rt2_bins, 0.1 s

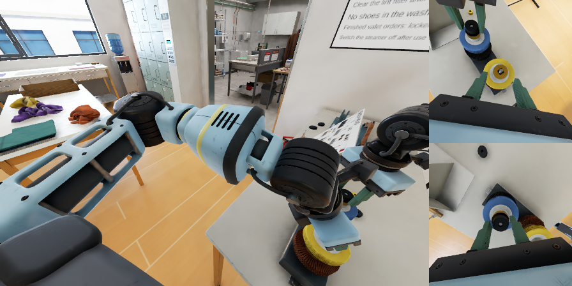R 549 -200 984, 2 0 -100, -86 -51 -2, 39. L 413 -128 1005, 23 -51 -83, -91 -42 0, 54. Base. Camera 194 35 1325, 73 32 -60, 40 -92 0

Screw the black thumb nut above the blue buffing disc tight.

0 128 128 129 128 128 169 164 128 128 128 128 128 128 129 128 128 128
